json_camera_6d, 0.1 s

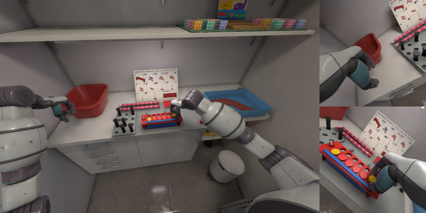R 109 60 776, -2 74 67, -33 -64 69, 21, tips 22 37 153, 30 82 155, 6 76 154. L -535 53 627, 0 75 66, 13 66 -74, 43, tips 21 -26 153, 30 -89 155, 6 -90 154. Base. Head -8 42. Camera 1551, 0 -74 -67
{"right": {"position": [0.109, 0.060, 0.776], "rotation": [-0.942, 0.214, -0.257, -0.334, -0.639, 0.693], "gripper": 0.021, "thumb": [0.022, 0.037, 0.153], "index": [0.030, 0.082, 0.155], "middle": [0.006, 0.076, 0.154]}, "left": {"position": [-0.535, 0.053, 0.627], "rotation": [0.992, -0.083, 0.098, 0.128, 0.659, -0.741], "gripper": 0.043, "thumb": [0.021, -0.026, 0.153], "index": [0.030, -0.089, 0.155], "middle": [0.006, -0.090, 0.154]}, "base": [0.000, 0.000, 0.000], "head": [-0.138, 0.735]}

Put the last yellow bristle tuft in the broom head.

{"right": {"position": [0.109, 0.060, 0.776], "rotation": [-0.942, 0.214, -0.257, -0.334, -0.639, 0.693], "gripper": 0.007, "thumb": [0.023, 0.041, 0.152], "index": [0.030, 0.079, 0.154], "middle": [0.006, 0.075, 0.153]}, "left": {"position": [-0.534, 0.053, 0.627], "rotation": [0.992, -0.083, 0.098, 0.128, 0.659, -0.741], "gripper": 0.043, "thumb": [0.022, -0.026, 0.153], "index": [0.030, -0.089, 0.155], "middle": [0.006, -0.089, 0.154]}, "base": [0.000, 0.000, 0.000], "head": [-0.138, 0.735]}
